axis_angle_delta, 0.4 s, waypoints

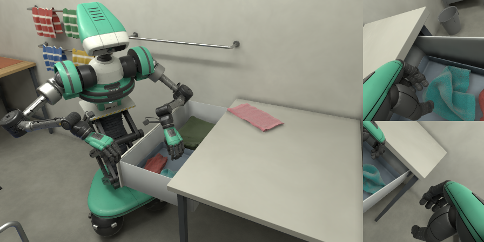R 526 -195 281, 13 11 -99, 75 64 17, 43, tips 15 18 125, 21 76 126, 4 75 125, -13 76 122, -27 78 109. L 522 98 160, -1 0 -100, -99 16 1, 28, tips 15 -26 125, 21 -68 126, 4 -68 125, -13 -69 122, -28 -71 109. Base. Camera 1454 -457 976, -72 48 -50, 57 82 -4

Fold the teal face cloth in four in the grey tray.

right gripper: 4.3; thumb: 0.0 0.0 0.0; index: 0.0 0.0 0.0; middle: 0.0 0.0 0.0; ring: 0.0 0.0 0.0; little: 0.0 -0.1 0.0
left position: -1.3 -0.1 -1.4; rotation: 0.00 0.00 -1.00 25.7; gripper: 3.1; thumb: 0.0 0.2 0.0; index: 0.0 -0.2 0.0; middle: 0.0 -0.2 0.0; ring: 0.0 -0.3 0.0; little: 0.0 -0.3 0.0
base: 0.0 0.0 0.0
